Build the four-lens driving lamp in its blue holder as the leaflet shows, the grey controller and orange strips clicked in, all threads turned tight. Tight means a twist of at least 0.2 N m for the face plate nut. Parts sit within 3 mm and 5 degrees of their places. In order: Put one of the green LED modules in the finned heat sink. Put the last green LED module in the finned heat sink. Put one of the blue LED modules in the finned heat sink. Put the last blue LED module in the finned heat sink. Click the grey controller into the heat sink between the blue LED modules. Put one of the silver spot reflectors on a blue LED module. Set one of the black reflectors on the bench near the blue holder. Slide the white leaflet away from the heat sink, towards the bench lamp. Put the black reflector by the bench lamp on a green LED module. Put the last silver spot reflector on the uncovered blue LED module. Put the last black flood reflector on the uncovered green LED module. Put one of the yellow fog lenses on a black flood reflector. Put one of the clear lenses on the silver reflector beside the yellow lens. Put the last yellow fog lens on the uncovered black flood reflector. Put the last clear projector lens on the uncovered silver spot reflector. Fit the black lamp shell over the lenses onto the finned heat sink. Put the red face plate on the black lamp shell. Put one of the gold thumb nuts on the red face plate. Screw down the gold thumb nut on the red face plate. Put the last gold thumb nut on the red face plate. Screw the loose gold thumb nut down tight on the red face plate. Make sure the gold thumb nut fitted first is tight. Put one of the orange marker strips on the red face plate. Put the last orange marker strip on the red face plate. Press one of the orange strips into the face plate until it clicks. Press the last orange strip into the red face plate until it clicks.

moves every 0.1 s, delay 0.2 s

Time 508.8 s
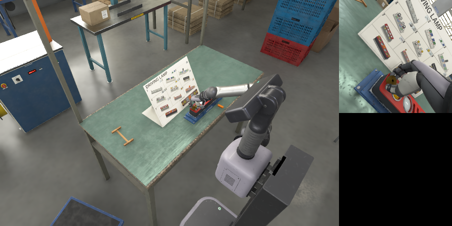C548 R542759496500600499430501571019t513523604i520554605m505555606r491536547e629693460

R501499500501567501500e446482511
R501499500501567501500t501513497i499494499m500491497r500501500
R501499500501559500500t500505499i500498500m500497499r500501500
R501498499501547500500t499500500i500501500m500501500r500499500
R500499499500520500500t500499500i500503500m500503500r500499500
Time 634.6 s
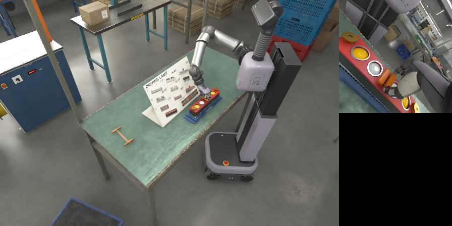C548 R562758518501600499573498432023t516515604i515564605m505538553r492536547e567681592

hold
hold
hold
hold
hold
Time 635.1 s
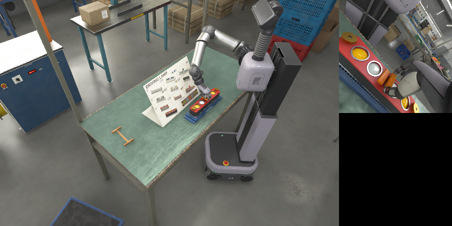C548 R562758518501600499573498432023t514515604i515564605m505538553r492536547e567681592

R501501500
R500503500500499500500
R500505500
R500505499e498507500
hold
hold
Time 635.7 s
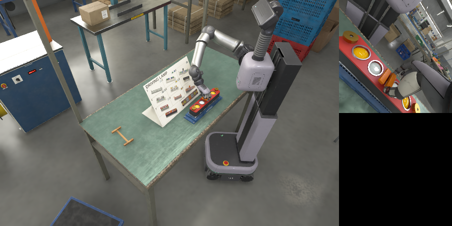C548 R562759518502600499574498433023t513515604i515564605m505538553r492536547e567682592

hold
R501501500
hold
R501502500
hold
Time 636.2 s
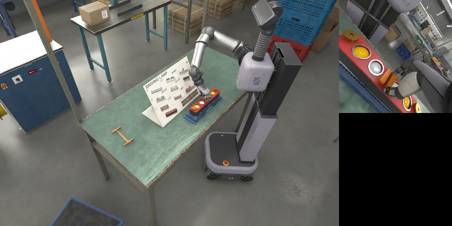C548 R562760518501600499574498433023t513516604i515564605m505538553r492536547e567683593

Rt503527492
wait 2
Rt502514497i500486497
Rt499500500i500499500
Rt500498500i500501500
R500500499t500497500i501502500
